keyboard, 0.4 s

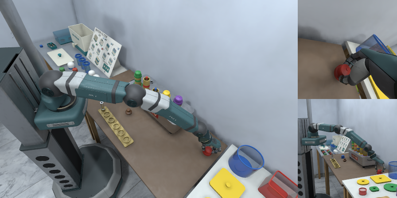R 393 859 444, 0 100 0, 99 0 -13, 33, tips 15 22 124, 24 70 126, 6 70 125. Camera 900, 4 72 69, 100 -6 0

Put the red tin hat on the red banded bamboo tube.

> a6 r86 w6 q1 x15
